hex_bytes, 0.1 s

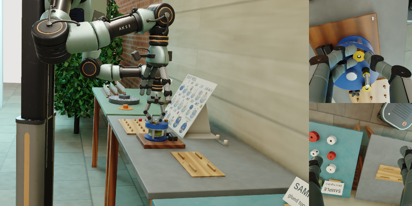R 17 170 1106, 3 100 0, -47 1 88, 126, tips 0 -75 146, 12 74 147, -12 74 147. L 26 394 1734, -1 100 0, -100 -1 1, 10, tips 0 14 145, 12 -14 146, -12 -12 146. Base. Camera 519, 1 18 98, 100 -7 0

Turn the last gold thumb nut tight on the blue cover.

8008008008008008000008008008008008008008008008007F88008008007FEA26FFF800800800800800800800800800800800800
